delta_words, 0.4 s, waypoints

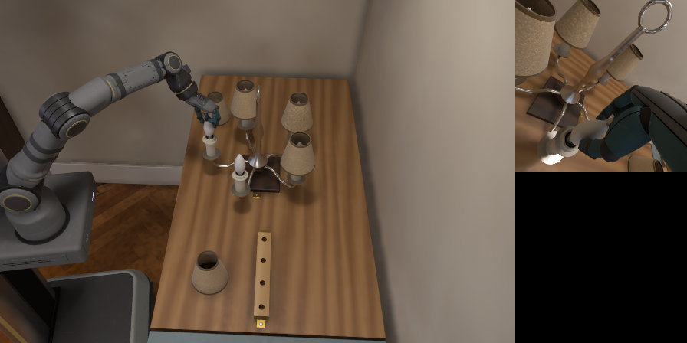R -141 930 997, -2 100 2, 93 2 -37, 18, tips 15 17 104, 12 59 105, 6 37 59. Base. Camera 1165, 0 76 65, 100 -1 0

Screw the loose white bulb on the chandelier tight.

R right 0 tipaway 0 close 8t484506500i516494500m500500500 B500500500
